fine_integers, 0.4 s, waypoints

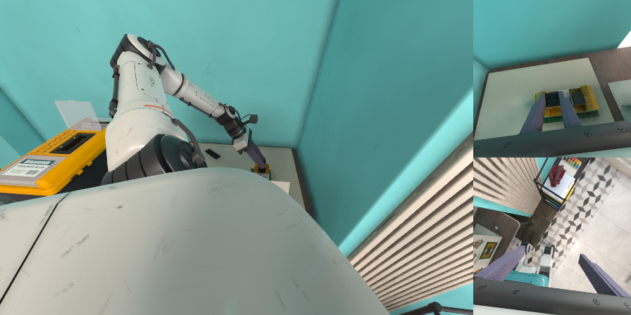R 343 -144 419, 0 0 -100, 0 -100 0, 128. L 358 583 116, 54 -24 -81, -39 -92 0, 30. Base. Head 73 40. Camera 95 82 605, 22 74 -64, 96 -29 0
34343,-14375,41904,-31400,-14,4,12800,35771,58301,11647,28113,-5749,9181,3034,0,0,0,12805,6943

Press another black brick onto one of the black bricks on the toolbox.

34329,-14405,41905,-31397,-12,-3,12800,35820,58228,11276,28121,-5727,9176,16,-9,-5,0,12800,6942
